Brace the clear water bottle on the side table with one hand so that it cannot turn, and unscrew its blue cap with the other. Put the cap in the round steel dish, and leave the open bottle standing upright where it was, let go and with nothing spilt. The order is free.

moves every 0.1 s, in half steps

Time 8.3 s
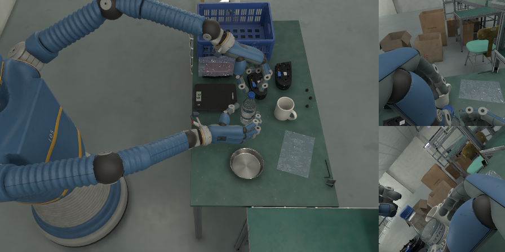C559 R556815460552519583585500447073t527527698i537624699m507627699r478626694e423749360 L559783470514591462402509485040t527456697i541390699m511390699r482435605e410714522

R517498536m500499500 L493538489498538498500t499505501i500500501m501500501r500500502
R513494527t499496500m500499500 L495534491498534498500r500500501
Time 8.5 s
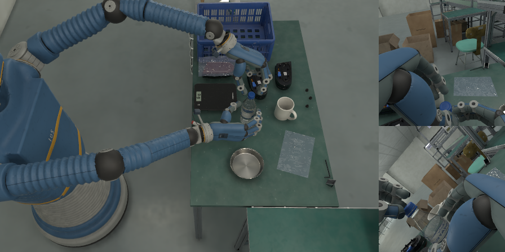C559 R558815463552519583585500447074t527525698i537624700m507626699r478626694e423751364 L559786469510591460400509496041t527457697i541390700m511390699r482435606e412720524

R508496517t500504500i500495500m500495500r500495500 L497530492498528498500t500501500i500501500
R503494508t500505500m500495500 L497522494498522498500t500493499i500504499m500503499r500500498
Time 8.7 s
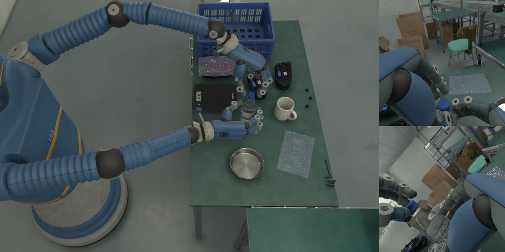C559 R559815464552519583585500447070t527527698i537622700m507623699r478623694e422753366 L559789468507591460401509504042t526459698i541391700m512390700r482435606e414726524

Rt500505500i500495500m500495500r500495500 L495514495498514500500t500499500m500501500r500500499
Rt500504500i500495500m500495500r500495500 Lt500493499i500506499m499504499r500500497
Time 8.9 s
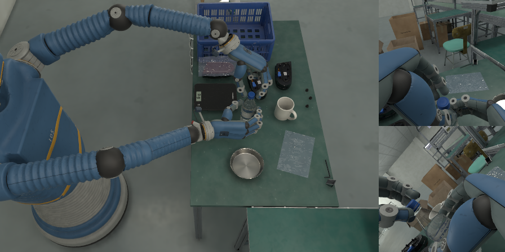C559 R559815465552519583585500447064t527530698i537619700m507620699r478621694e422753367 L559790468505591459401509508037t527455697i541394699m511392699r482435605e416730523

Rt500504500i500495500m500495500r500495500 L494500497t500503501i500500501m500501500r500500502
Ri500499500m500495500r500495500 Lt500497500i500501500m500502500r500499500
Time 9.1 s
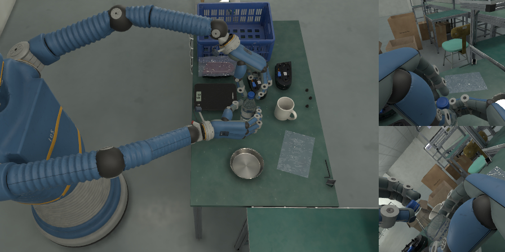C559 R559815465553519583585500447060t527531698i537617700m507617699r478617694e422753367 L559790468505591458401509509035t527455697i542395700m511393699r482435605e416731523

R496496499t500499500m499500500r500495500 Lt500501501i500502501m500502501r500500502
Rt501512498i500492499m500497499r500496500 Lt500497501i500506500m500504501
